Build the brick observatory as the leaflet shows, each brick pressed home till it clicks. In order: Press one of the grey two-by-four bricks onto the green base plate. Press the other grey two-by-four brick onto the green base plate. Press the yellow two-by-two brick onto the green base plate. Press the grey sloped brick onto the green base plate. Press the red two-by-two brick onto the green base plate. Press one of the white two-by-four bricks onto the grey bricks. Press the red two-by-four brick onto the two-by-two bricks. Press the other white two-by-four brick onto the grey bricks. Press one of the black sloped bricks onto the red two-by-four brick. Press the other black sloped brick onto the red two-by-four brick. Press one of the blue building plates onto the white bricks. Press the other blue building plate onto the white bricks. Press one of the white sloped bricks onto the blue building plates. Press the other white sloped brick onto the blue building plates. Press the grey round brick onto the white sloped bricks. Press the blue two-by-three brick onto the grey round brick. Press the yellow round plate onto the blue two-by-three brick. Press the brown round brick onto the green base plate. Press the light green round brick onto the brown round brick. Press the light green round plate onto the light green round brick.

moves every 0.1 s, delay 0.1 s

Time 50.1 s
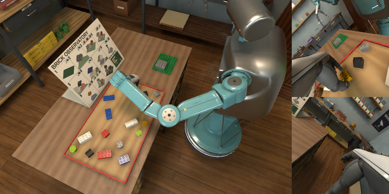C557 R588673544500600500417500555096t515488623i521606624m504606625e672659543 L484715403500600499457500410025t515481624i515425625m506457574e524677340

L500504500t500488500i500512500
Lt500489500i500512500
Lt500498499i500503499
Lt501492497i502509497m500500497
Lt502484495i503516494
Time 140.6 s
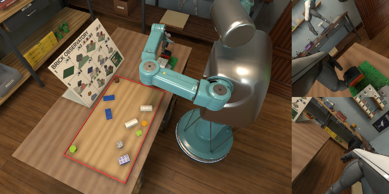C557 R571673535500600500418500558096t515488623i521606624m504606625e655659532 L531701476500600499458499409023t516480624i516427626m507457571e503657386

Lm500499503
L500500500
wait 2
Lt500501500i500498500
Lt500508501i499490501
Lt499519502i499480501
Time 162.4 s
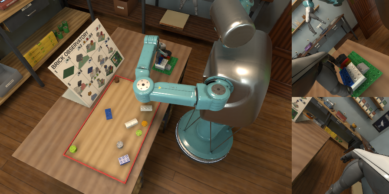C557 R571673535500600500418500558096t515488623i521606624m504606625e654659532 L522705457500600501455500411049t515497624i515410625m506456574e498665367

L499505500499499500500e500498500
L499509500
L500511500
L500511500t500499499i500503496
L500507500t500495494i500509487
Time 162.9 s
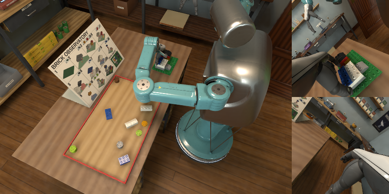C557 R571673535500600500418500558096t515488623i521606624m504606625e655659532 L522709457500600500455500411049t515497624i515410625m506456574e498666367

L500504500t501489486i501511483
Lt501489490i500504496
Lt500494501i500500507m500500499
Lt499500507i501504508m500500497
Lt499497505i501507500
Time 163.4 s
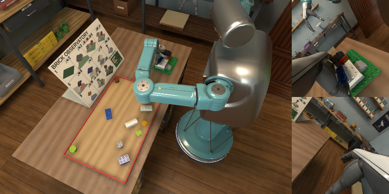C557 R571673535500600500418500558096t515488623i521606624m504606625e655659532 L522710457500600500455500411036t516487617i515416618m506456573e498667367

Lt500494495i501508493m500500497
Lt500492493m500500497
Lt500491493i501507495m500500497
Lt500494497i501506498m500500497
Lt500497498m500500497
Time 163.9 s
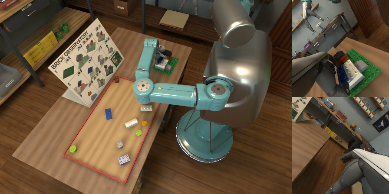C557 R571673535500600500418500558096t515488623i521606624m504606625e654659532 L522710457500600500455500411032t516484614i515419613m506456568e498667367

Lt499497499m500500497
hold
Lm500500497
hold
L500500499502500498500
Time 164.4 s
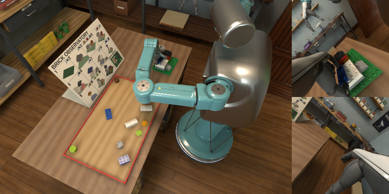C557 R571673535500600500418500558096t515488623i521606624m504606625e655659532 L522710457500600500455500410034t516487613i516421613m506456564e498667367

L499501499506500497500
L499502498508500496500
L499503498509500496500
L500502498508500496500
L499501499506500497500t501494499i500506498m500499499
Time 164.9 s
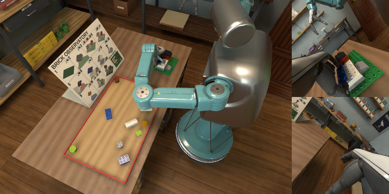C557 R571673535500600500418500558096t515488623i521606624m504606625e655659532 L522711457507599512456514411033t515487613i516421613m506456563e498673360

hold
L500500500
L500500500501500500500
hold
hold
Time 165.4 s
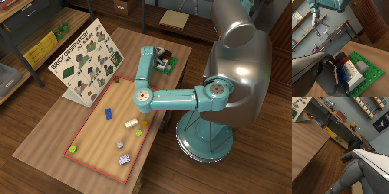C557 R571673535500600500418500558096t515488623i521606624m504606625e655659532 L522712457508598515456517412034t516486613i515420613m506455562e498674359

Lt501495500i501505498
Lt500498500i500502499
Lt500500501i500500501
Lt500501502i500499503
Lt500502504i500498504
Li500497505
Lt500503506i500496507
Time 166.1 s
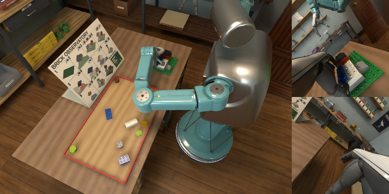C557 R571673535500600500418500558096t515488623i521606624m504606625e655659532 L522711457508598516456518412037t516488616i515418616m506455562e498674359

Lt500505507i501497508m500501505
Li501498506m500502507
Li501495504m500502508
Lt500501500i501496502m500500506
L499499500t500502500m500499505
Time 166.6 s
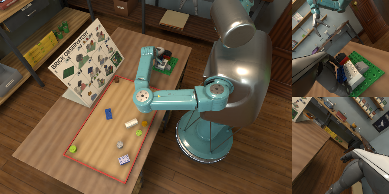C557 R571673535500600500418500558096t515488623i521606624m504606625e655659532 L522711457508598516456518412045t516493624i515410625m506457570e498675359

L499497500i500500499
L500495500i499502499m500500502
L500494500i499502499
L500493500
L500492500i500500499
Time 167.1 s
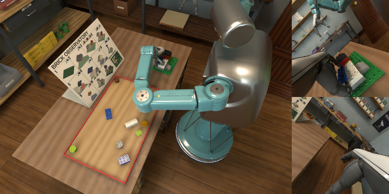C557 R571673535500600500418500558096t515488623i521606624m504606625e655659532 L521709457508598516456517412047t515495623i515411625m506457574e498673359

L501490500t499500500
L501489501
L501491506499496500500
L501495512497490501500e499486511
L503498517496487501500e499483516
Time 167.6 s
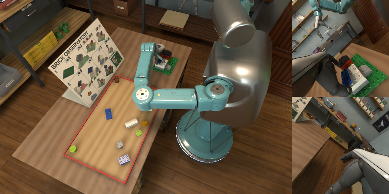C557 R571673535500600500418500558096t515488623i521606624m504606625e655659532 L522705459507599515460516410047t515495623i515411624m506457574e497669361

L504499518495486501500
L503499518495486501500t499500500
L503499518496486502500t500501500
L502499513498490502500
Lt501500500
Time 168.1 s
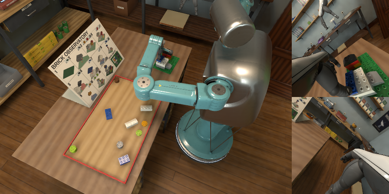C557 R571673535500600500418500558096t515488623i521606624m504606625e654659532 L524704468502600508482508402048t514496623i515411624m506457574e498663371

L499500501500499500500
L500500500
Lt500499500
Lt499499500
hold
Lt499499499
L500498502
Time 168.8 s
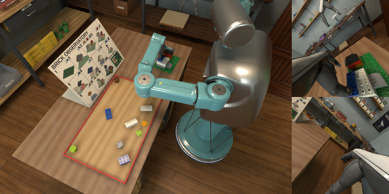C557 R571673535500600500418500558096t515488623i521606624m504606625e654659532 L523704468501600507484507401047t514496623i515411624m506457574e498663372

L502497505
L507498510499500500500
L509500513t501501501
L506503509t502501501
L502505503
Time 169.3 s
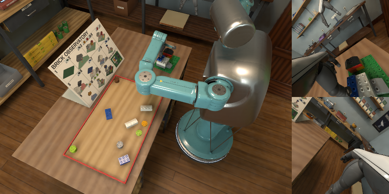C557 R571673535500600500418500558096t515488623i521606624m504606625e654659532 L526704472501600506484506401047t514496623i515411624m506457574e500662377

L500506500
L500506500
L500507500t498499500
L500508500
L500511500t498499500
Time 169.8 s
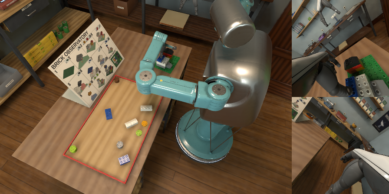C557 R571673535500600500418500558096t515488623i521606624m504606625e654659532 L526706472501600506485506401048t515497623i515411624m506457574e500663377

L499513500t498498500
L499515500
L499517500
L499518500
L498519500
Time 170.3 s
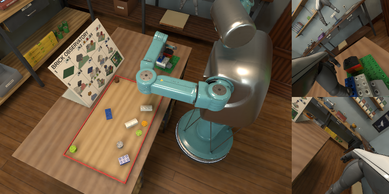C557 R571673535500600500418500558096t515488623i521606624m504606625e654659532 L527707473501600505485505401048t513497623i515411624m506457574e500663378

L498519500t499497499
hold
hold
Lt499496500
Lt500496500
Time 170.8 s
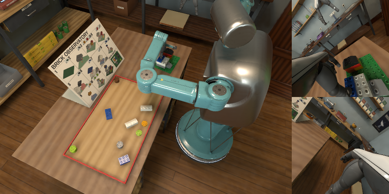C557 R571673535500600500418500558096t515488623i521606624m504606625e654659532 L527707472501600503485503401048t513496623i515411624m506457574e500663378

L499511500506500499500
L499502500508500499500t499496500
L499493500505500499500
L499487501499500500500t500498500i500501499e500488501
L493485492497499501500t502499500i500502500
L484488479499498501500t502497501i500506500m500500499
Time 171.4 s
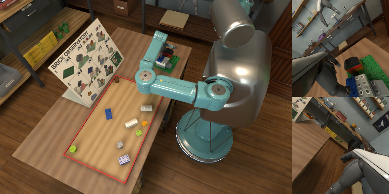C557 R571673535500600500418500558096t515488623i521606624m504606625e654659532 L526703472501600504485504401044t513493623i515411623m506457574e500660377

L475493466501496500500t502502499i500501499m500500501
L471498458500495499500t501500501i500501500m499500500
L469500455500494499500t501497501i500503500m500500498
L468500454500494500500t500494501i500506500m500500497e498499449
L468500454499495500500t500497500i500503500
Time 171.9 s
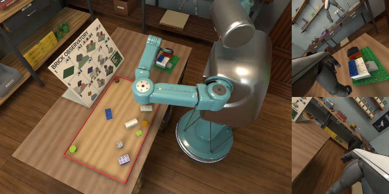C557 R571673535500600500418500558096t515488623i521606624m504606625e654659532 L512701453500600504493504400040t515491624i515416623m506457573e496661353

L469501455499495500500t500504501i500495502m500500501
L469501455499495500500t500511500i500488502m500500502
L468501455499494500500t500511500i500489501m500500503
L468500455500494500500e513500458
L468500455500494500500i500498500m500500501e514499462
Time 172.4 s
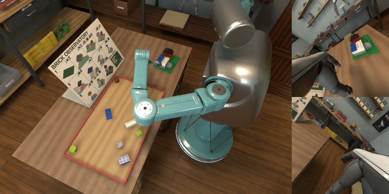C557 R571673535500600500418500558096t515488623i521606624m504606625e654659532 L495701429500600504503504400052t515499624i515407625m506457574e500662330

L468500454499495500500e515499465
L468501454499495500500t500499500i500503500e516501468
L468500455500494500500t500494497i500506497e516500471
L469500455500494500500t500493500i500505501m500500499e516500474
L468501455499494500500t500498500i500501500m500499500e514500479
